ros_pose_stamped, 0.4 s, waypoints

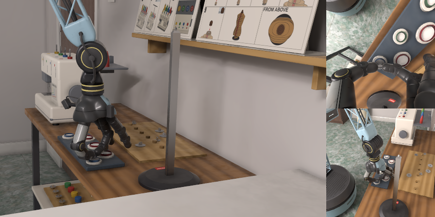R 697 -133 32, 4 4 -100, 75 66 5, 9, tips 0 -19 157, 30 115 164, 0 14 159, -30 117 163. Camera 507 -1286 418, 31 93 -21, 95 -31 4
pose: {position: {x: 0.6974, y: -0.1335, z: 0.0324}, orientation: {x: 0.409, y: 0.912, z: 0.025, w: 0.009}}
gripper: {position: 0.0090}
thumb: {thumb_x: 0.0000, thumb_y: -0.0186, thumb_z: 0.1570}
index: {index_x: 0.0303, index_y: 0.1150, index_z: 0.1642}
middle: {middle_x: 0.0000, middle_y: 0.0137, middle_z: 0.1588}
ring: {ring_x: -0.0303, ring_y: 0.1166, ring_z: 0.1634}

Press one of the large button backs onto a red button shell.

pose: {position: {x: 0.7008, y: -0.1300, z: 0.0457}, orientation: {x: 0.411, y: 0.911, z: 0.025, w: 0.009}}
gripper: {position: 0.0152}
thumb: {thumb_x: 0.0000, thumb_y: -0.0203, thumb_z: 0.1580}
index: {index_x: 0.0303, index_y: 0.1224, index_z: 0.1590}
middle: {middle_x: 0.0000, middle_y: 0.0171, middle_z: 0.1592}
ring: {ring_x: -0.0303, ring_y: 0.1229, ring_z: 0.1586}
